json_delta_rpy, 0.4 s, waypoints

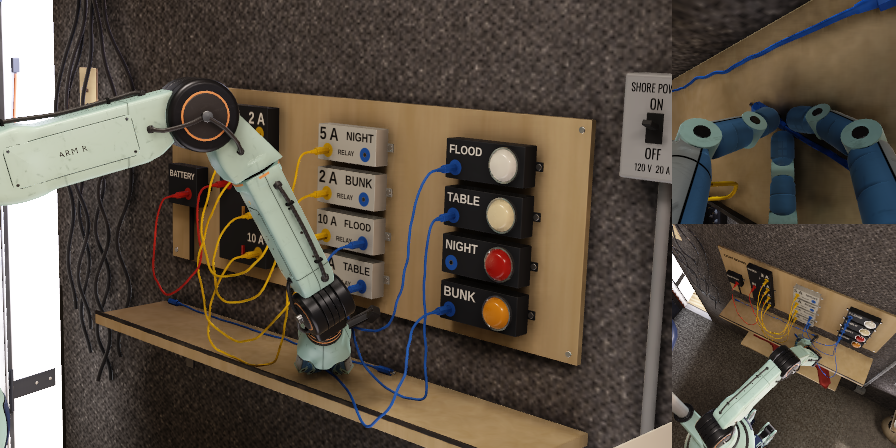R 623 83 16, 42 67 -62, -33 -52 -79, 8, tips 0 -12 146, 11 5 146, -11 5 146. Base. Camera -320 -1475 583, 52 84 -18, 85 -52 2

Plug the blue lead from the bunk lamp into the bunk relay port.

{"arm": {"position": {"x": 0.1, "y": 0.1, "z": -3.7}, "rotation": {"roll": 0.0, "pitch": 0.1, "yaw": 0.0}, "grip": 0.00, "thumb": {"thumb_x": 0.0, "thumb_y": 5.9, "thumb_z": 0.0}, "index": {"index_x": -5.1, "index_y": -1.4, "index_z": -0.3}, "middle": {"middle_x": 6.4, "middle_y": -2.1, "middle_z": -0.2}}, "base": {"forward": 0.1, "left": 0.0, "turn_left": 0.0}}
